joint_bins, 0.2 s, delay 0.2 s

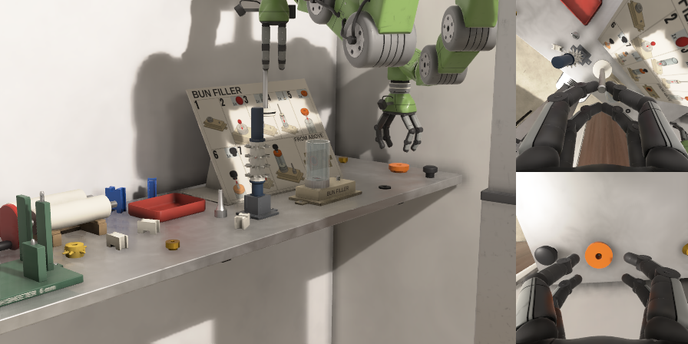R joints 43 28 19 51 139 120 103, 471 -561 76, 0 0 -100, 99 -12 0, 63, tips 18 -40 146, 18 40 146, -18 39 146, -18 -40 147. L joints -28 18 85 14 108 161 -97, 521 -38 332, 0 1 -100, 60 -80 -1, 6, tips 18 10 146, 18 -11 146, -18 -5 145, -18 5 145. Torso joints 839. Base. Camera -594 1458 466, 60 -77 -20, -79 -61 0

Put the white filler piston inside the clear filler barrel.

128 128 129 128 127 129 128 129 128 128 128 128 128 128 128 128 128 128 128 128 115 123 128 126 146 108 152 0 128 128 128 128 128 128 128 128 128 128 128 128 127 128 128 128
